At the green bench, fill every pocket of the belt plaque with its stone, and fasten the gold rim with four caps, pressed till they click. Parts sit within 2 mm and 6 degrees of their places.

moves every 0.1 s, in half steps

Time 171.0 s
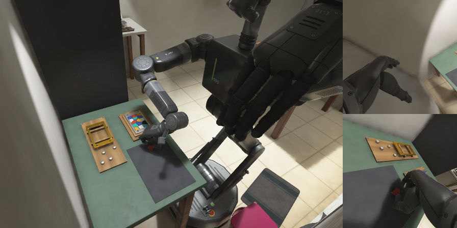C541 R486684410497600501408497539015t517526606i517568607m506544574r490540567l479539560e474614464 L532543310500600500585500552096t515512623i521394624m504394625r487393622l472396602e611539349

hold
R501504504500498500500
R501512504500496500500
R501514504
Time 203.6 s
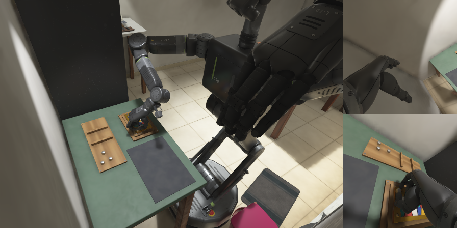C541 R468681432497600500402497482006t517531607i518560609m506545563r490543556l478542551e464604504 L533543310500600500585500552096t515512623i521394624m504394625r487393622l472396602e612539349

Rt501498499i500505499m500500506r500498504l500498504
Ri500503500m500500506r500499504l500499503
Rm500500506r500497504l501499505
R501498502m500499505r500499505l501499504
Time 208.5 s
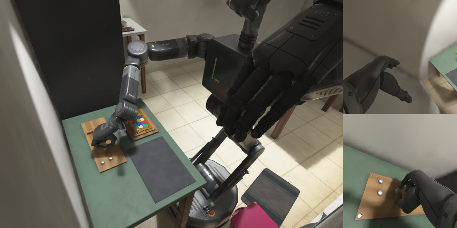C541 R437679402497600500402497483002t517533607i518558608m507544563r490541557l478541552e467603482 L532544310500600500585500552096t515512623i521394624m504394625r487393622l472396602e612539349

R582476573500508500500
R593488584500510500500
R597496586500510498500
R598498589500510498500
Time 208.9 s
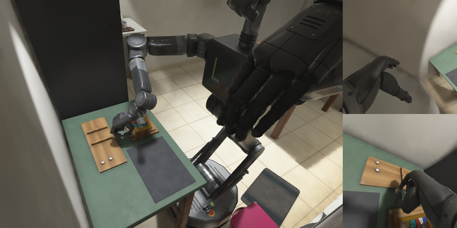C541 R456675418496600499401496489003t517533607i518558608m507545563r490542556l478542551e464600493 L533543310500600500585500552096t515512623i521394624m504394625r487393622l472396602e612539349

R598500589500510498500
R599504587500510500500
R588508578502508499500
R571508564502508499500
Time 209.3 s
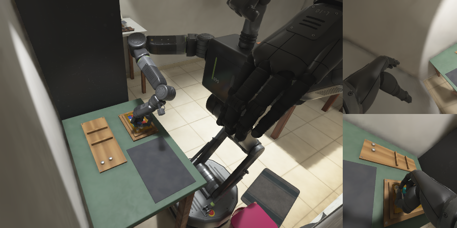C541 R475676435496600499400496496003t517533607i518558608m507545563r490542556l478542551e464602500 L533543310500600500585500552096t515512623i521394624m504394625r487393622l472396602e611539349

R546510542
R524508520
R508506508
R501502502
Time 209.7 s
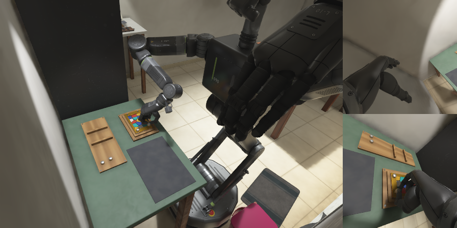C541 R481678440497600500400497498003t517533607i518558608m507545563r490542556l478542551e464605501 L533543310500600500585500552096t515512623i521394624m504394625r487393622l472396602e611539349

hold
hold
hold
R500502502
R500506502
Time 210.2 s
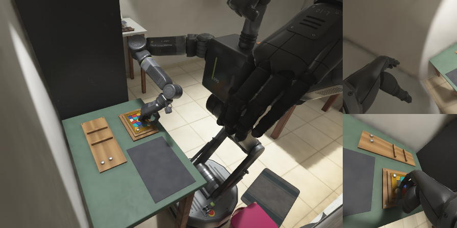C541 R481678440497600500400497498003t517533607i518558608m507545563r490542556l478542551e464605501 L533543310500600500585500552096t515512623i521394624m504394625r487393622l472396602e611539349

R501508502
R501508502
R500508502
R500508502
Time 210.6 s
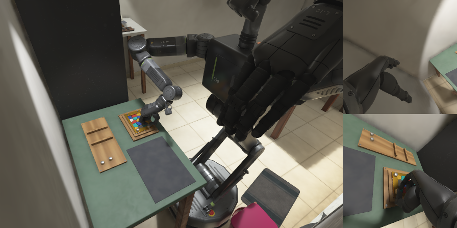C541 R481680440497600500400497498000t518537605i519553605m507545563r490542556l478542551e464606501 L533543310500600500585500552096t515512623i521394624m504394625r487393622l472396602e611539349

Rt501505497i501495498
R501502502t500503499i500497500
Rt500498502i500502503m500499512r500498510l501497509
Rt500501503i500499503
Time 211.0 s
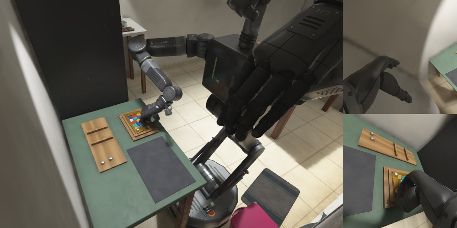C541 R481681440497600500400497498000t518538605i520552606m507543568r490541561l479540555e464607501 L533543310500600500585500552096t515512623i521394624m504394625r487393622l472396602e611539349

Rt500502502
Rt500503501
Rt500504500
R500504502t500501499i500498499
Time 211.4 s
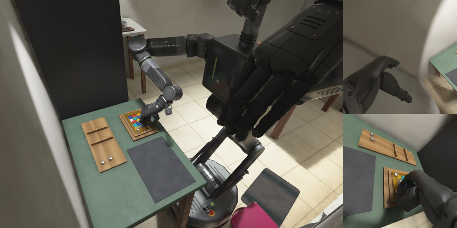C541 R481680440497600500400497498000t517540606i519552608m507544575r490540566l479539560e464606501 L533543310500600500585500552096t515512623i521394624m504394625r487393622l472396602e611539349

R498504501t500503498i500496498m500500498r500500498l500501498
Rt501506497i501494497m500500497r500500497l501500497
R500502500i501494497
R504502501t501506497m500500497r500500497l501500497
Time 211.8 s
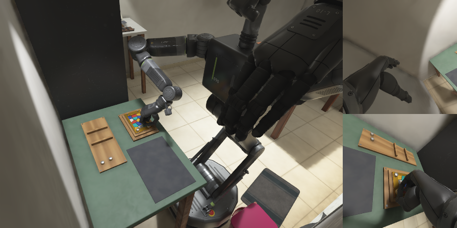C541 R481680440497600500400497498000t517540606i519551607m507544572r490540563l479539557e464606500 L533543310500600500585500552096t515512623i521394624m504394625r487393622l472396602e611539349

Rm500500497r500500497
R503502505m500500497l500500497
Rm500500497r500500497l500500498
R501502506m500500497l500501498
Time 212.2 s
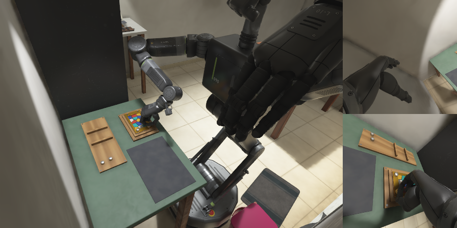C541 R481680440497600500400497498000t517540606i519550607m507544569r490540560l479539554e464606500 L533543310500600500585500552096t515512623i521394624m504394625r487393622l472396602e611539349

R499502506m500500497r500501497l500501498
Rm500500497l500501498
R497502503m500500497r500501498
Rm500500497r500501498l500501499
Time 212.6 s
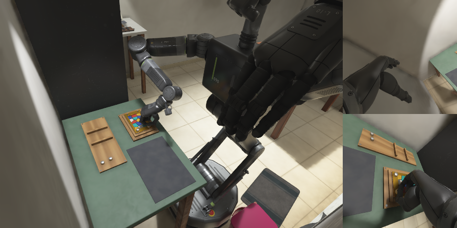C541 R481680440497600500400497498000t517540606i519550607m507544564r490541557l479540552e464606501 L533543310500600500585500552096t515512623i521394624m504394625r487393622l472396602e611539349

R501502502m500501498l500501499
Rr500501499
Rr499501499l500501499
hold
hold
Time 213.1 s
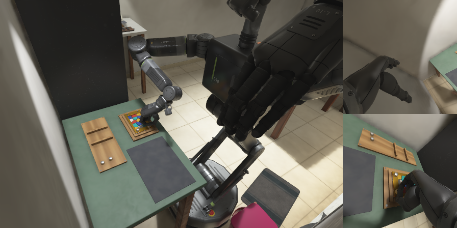C541 R481680440497600500400497498000t517540606i519550607m507545563r490542556l478542551e464606501 L533543310500600500585500552096t515512623i521394624m504394625r487393622l472396602e611539349

R501496502r500501500
R501490502
R500486502
R500486502
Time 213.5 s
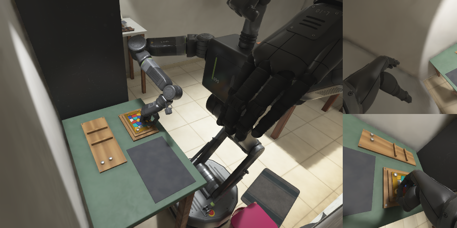C541 R481679440497600500400497498000t517540606i519550607m507545563r490543556l478542551e464606501 L533543310500600500585500552096t515512623i521394624m504394625r487393622l472396602e611539349

R500490502
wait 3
Rt501504498i501496498m500500499r500501499
Rt500501499i500499499m499500500r500500501l500500501
Rm499499502r500499502l501499502
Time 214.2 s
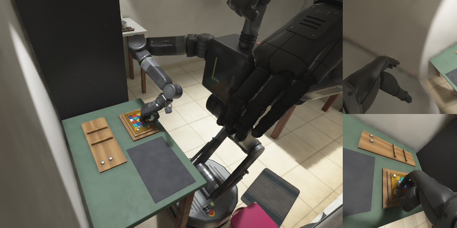C541 R481678440497600500400497498000t517540606i519551607m506545563r490543556l478542551e464605501 L533543310500600500585500552096t515512623i521394624m504394625r487393622l472396602e611539349

Rm500499504r500498503l501499503
Rm500499504r500499503
Rm500500503r500499502l501499502
Rm500500502
hold
Rt501500500i500501500m500500501r500500501l500500501
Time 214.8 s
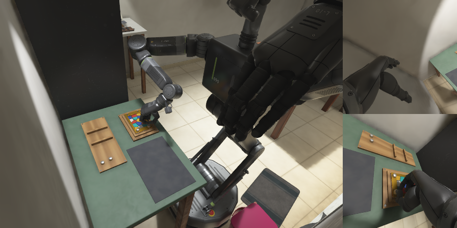C541 R481678440497600500400497498000t517539606i519551607m507544567r490541560l479540554e464605501 L533543310500600500585500552096t515512623i521394624m504394625r487393622l472396602e611539349

Rt500496501i499506501m500500502r500500502l500500502
Rt501491502i499512501m500500505r500499505l500500503
Rt500490501i498512501m500500505r500499505l500500503
Ri499509500m500500505r500499503
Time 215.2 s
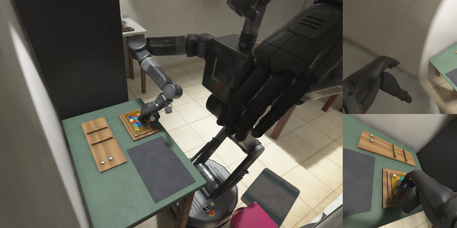C541 R481678440497600500400497498007t518531607i518563608m507544572r490540565l478540557e464605501 L533543310500600500585500552096t515512623i521394624m504394625r487393622l472396602e611539349

Rt500497499m500500502r500500502l500500502
Rm500500501
hold
Ri500499500l500499501
hold
R500500502
Rl501500500
R500502502
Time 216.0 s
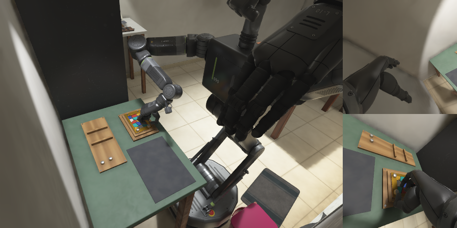C541 R481678440497600500400497498010t518529606i518564608m507544574r490540566l479539560e464605501 L533543310500600500585500552096t515512623i521394624m504394625r487393622l472396602e611539349

R500502502
R500502502
hold
hold
hold
